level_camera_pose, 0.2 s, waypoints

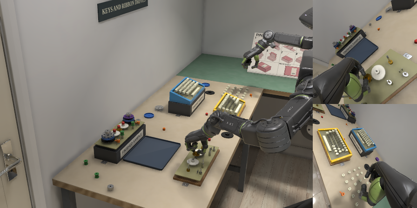R 565 692 2044, -1 100 0, -99 -1 -12, 10, tips 17 29 106, 17 65 108, 6 43 74, -10 40 66, -21 39 59. L 167 813 1286, 0 100 0, 85 0 -53, 3, tips 18 -33 107, 18 -58 108, 7 -44 64, -10 -41 58, -21 -41 52. Base. Camera 1687, 0 41 91, 100 0 0
R641673761499600500401499488010t500500500i500500500m500500500r500500500l500500500 L542703571500600500585500447003t500500500i500500500m500500500r500500500l500500500 B500500500

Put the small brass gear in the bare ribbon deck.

Rl501500500 L542705571500600501585500447000t500497498i501504498l501500500
